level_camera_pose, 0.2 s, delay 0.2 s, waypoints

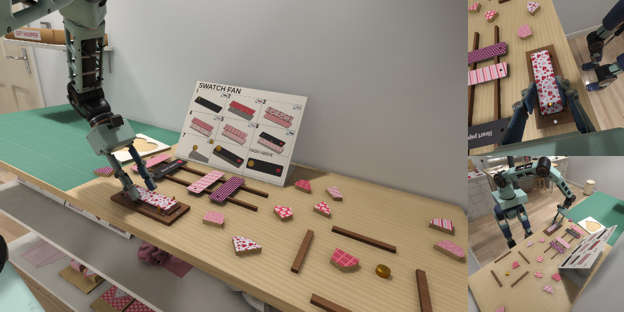R -216 370 602, 55 78 -30, -47 0 -88, 44. Camera 413, 3 40 92, 100 -7 0
R446592401555578470453500412044

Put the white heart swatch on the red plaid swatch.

R446592400555578471453500412035
